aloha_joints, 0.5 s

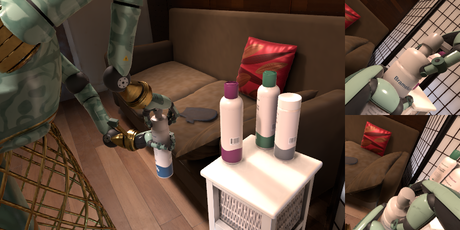R joints 120 -2 8 138 -4 57 26, 338 -98 836, 1 38 -92, 98 -18 -6, 38, tips 7 15 104, 19 66 106, 3 66 105. L joints 31 2 74 54 -95 52 57, 344 -133 775, 13 -99 1, -99 -13 0, 3, tips 14 -26 101, 17 -46 101, 3 -38 102. Torso joints 675. Camera 125 -667 1162, 36 81 -46, 88 -46 -11
[0.537, 0.043, 1.295, 0.938, -1.651, 0.905, 0.995, 0.04, 0.014, -0.026, 0.101, 0.017, -0.046, 0.101, 0.003, -0.038, 0.102, 2.100, -0.038, 0.135, 2.414, -0.073, 0.987, 0.450, 0.48, 0.007, 0.015, 0.104, 0.019, 0.066, 0.106, 0.003, 0.066, 0.105, 0.675]

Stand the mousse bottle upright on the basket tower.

[0.524, 0.050, 1.306, 0.953, -1.636, 0.914, 0.964, 0.24, 0.014, -0.017, 0.103, 0.017, -0.057, 0.104, 0.003, -0.051, 0.104, 2.099, -0.048, 0.146, 2.420, -0.040, 1.000, 0.458, 0.28, 0.025, 0.042, 0.096, 0.016, 0.049, 0.102, 0.003, 0.055, 0.103, 0.675]
